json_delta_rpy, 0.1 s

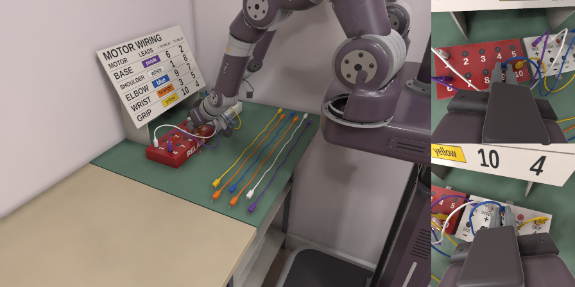R 615 -127 76, 66 30 -69, 42 -91 0, 11. L 558 76 77, 68 -25 -69, -34 -94 1, 11. Base. Camera 17 814 565, 45 -72 -53, -86 -50 -4

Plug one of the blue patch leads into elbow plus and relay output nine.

{"right": {"position": {"x": -0.2, "y": 0.1, "z": -5.1}, "grip": 0.00}, "left": {"position": {"x": -0.1, "y": -0.2, "z": -5.3}, "grip": 0.00}}
